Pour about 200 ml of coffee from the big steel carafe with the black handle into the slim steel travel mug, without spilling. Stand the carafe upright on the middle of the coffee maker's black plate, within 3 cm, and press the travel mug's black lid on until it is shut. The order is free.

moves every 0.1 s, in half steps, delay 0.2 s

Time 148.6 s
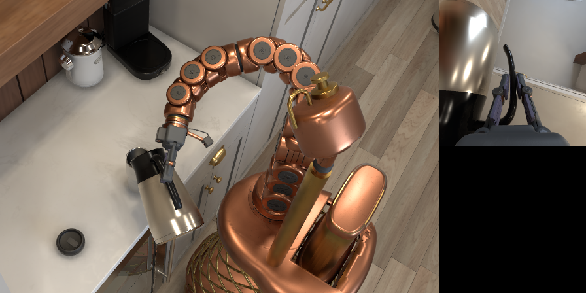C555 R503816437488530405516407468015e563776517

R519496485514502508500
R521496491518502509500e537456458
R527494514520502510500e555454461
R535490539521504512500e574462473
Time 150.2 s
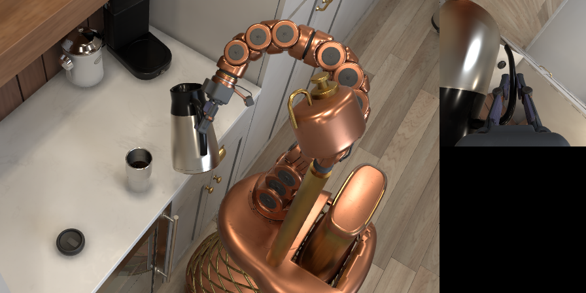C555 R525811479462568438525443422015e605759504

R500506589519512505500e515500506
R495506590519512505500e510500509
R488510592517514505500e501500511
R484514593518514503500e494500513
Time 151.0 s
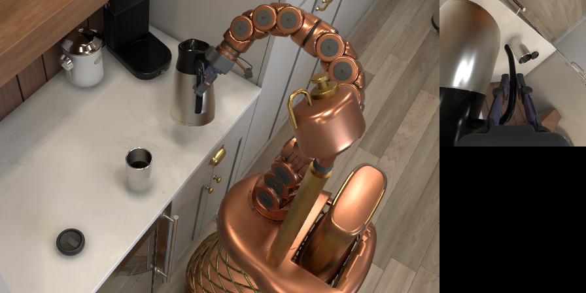C555 R522816517448577463512464407015e607759510

R467522595516516502500
R464522596516516501500
R462522591518516501500
R458524588517514499500
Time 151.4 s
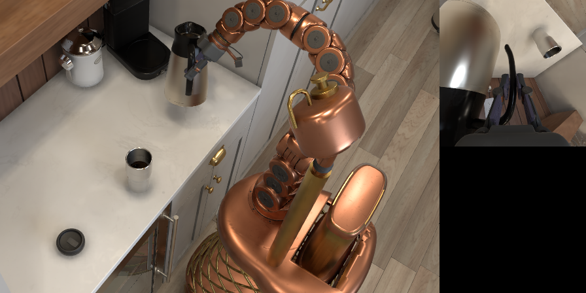C555 R515821537444580477502474403015e599759517

R458520584515512500500
R453516576515510500500
R452516565513506499500
R451514561510504501500
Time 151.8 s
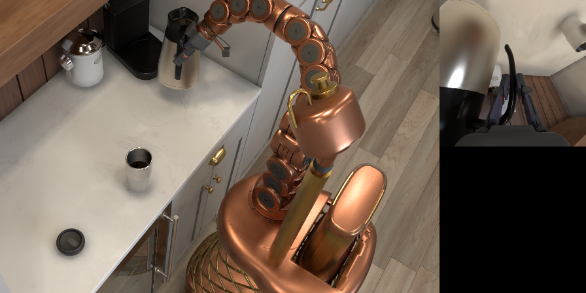C555 R505827556444582490492483402015e586762526

R450514559510504501500
R449512554
R447512554510502501500
R445514553
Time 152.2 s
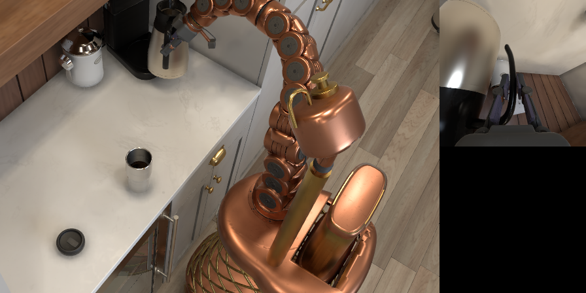C555 R495830567444582493491485402015e576765532

R446514551508502500500
R448514550509502498500
R459514542511502499500
R469518529512500501500
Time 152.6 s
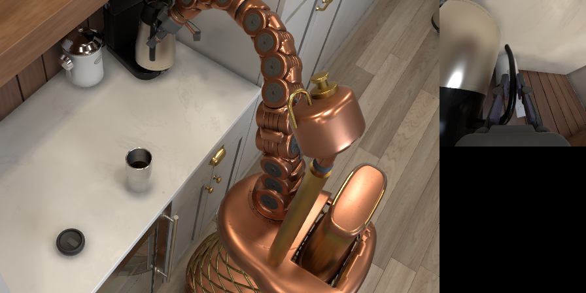C555 R484834578444583494490487401015e563770539

R481522517512500501500
R488526507513502499500
R494522498513502499500
R500520492509500498500
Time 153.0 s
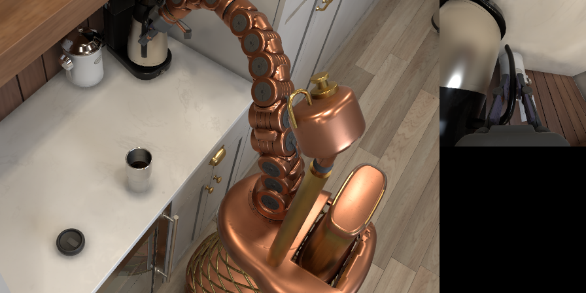C555 R477839583444583499490492401015e554775543

R502512492505498497500
hold
hold
R499500502
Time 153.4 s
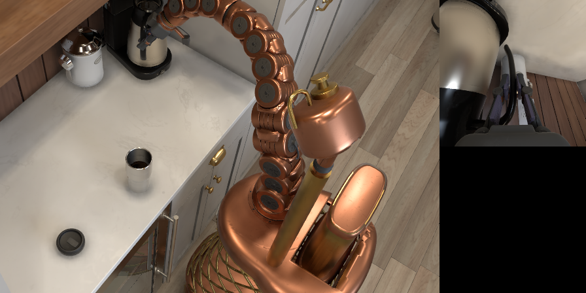C555 R477842582444583504491498400015e555774540

hold
hold
hold
hold
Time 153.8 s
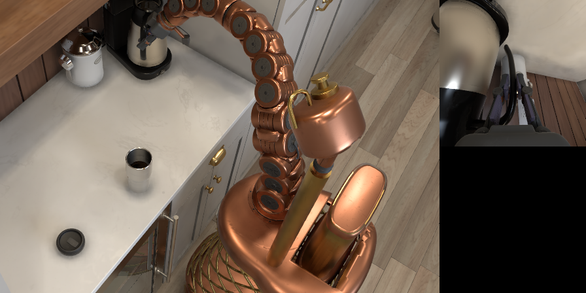C555 R477842582444583504491498400015e554774540

R498504501503500503526
hold
hold
R502500499500500500500
